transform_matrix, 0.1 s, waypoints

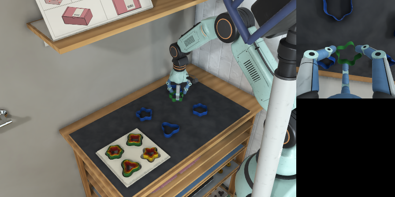R 550 -57 943, 1 -1 -100, 30 95 0, 56, tips 0 -36 147, 31 18 147, -31 18 147. Base. Camera -255 777 1823, 61 -49 -62, -64 -77 -3
matrix: -0.955 0.298 0.014 0.550 0.297 0.955 -0.008 -0.057 -0.016 -0.004 -1.000 0.943; gripper: 0.056; thumb: 0.000 -0.036 0.147; index: 0.031 0.018 0.147; middle: -0.031 0.018 0.147
base: 0.000 0.000 0.000

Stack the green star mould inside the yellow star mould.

matrix: -0.992 0.122 0.006 0.502 0.122 0.992 0.001 0.035 -0.006 0.002 -1.000 0.944; gripper: 0.041; thumb: 0.000 -0.033 0.147; index: 0.026 0.015 0.145; middle: -0.026 0.015 0.145
base: 0.000 -0.001 0.000
